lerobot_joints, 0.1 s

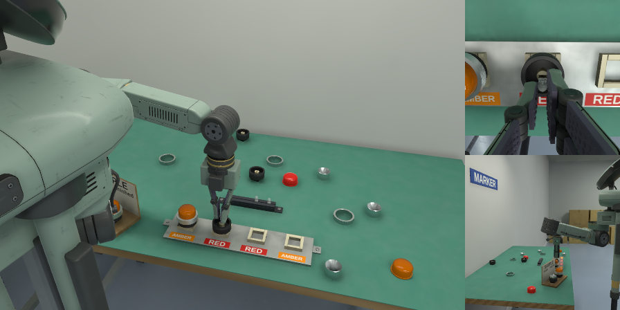R joints -51 104 83 135 75 85 -99, 543 -103 77, 0 0 -100, 26 -97 0, 8. Torso joints 604. Base. Camera -114 -499 716, 74 41 -52, 49 -87 1
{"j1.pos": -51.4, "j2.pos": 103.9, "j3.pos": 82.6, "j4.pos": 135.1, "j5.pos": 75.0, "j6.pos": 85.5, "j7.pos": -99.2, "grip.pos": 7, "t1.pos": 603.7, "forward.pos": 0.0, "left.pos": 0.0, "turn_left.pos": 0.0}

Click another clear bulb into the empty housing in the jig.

{"j1.pos": -51.3, "j2.pos": 103.7, "j3.pos": 83.2, "j4.pos": 135.2, "j5.pos": 75.6, "j6.pos": 85.2, "j7.pos": -99.2, "grip.pos": 0, "t1.pos": 603.7, "forward.pos": 0.0, "left.pos": 0.0, "turn_left.pos": 0.0}
